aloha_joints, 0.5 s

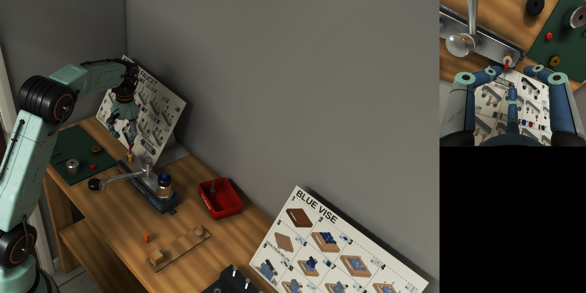R joints -23 20 82 -4 70 -61, 480 194 174, 0 0 -100, 10 100 0, 45, tips 0 -31 147, 26 15 147, -27 16 147. Torso joints 254. Base. Camera -189 -810 1125, 59 50 -63, 71 -70 11
[-0.394, 0.344, 1.438, -0.069, 1.214, -1.060, 0.32, 0.000, -0.031, 0.147, 0.026, 0.015, 0.147, -0.027, 0.016, 0.147, 0.254, 0.000, 0.000, 0.000]

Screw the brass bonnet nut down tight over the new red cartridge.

[-0.413, 0.349, 1.418, -0.072, 1.237, -1.110, 0.32, 0.000, -0.031, 0.146, 0.027, 0.015, 0.147, -0.027, 0.016, 0.147, 0.254, 0.000, 0.000, 0.000]
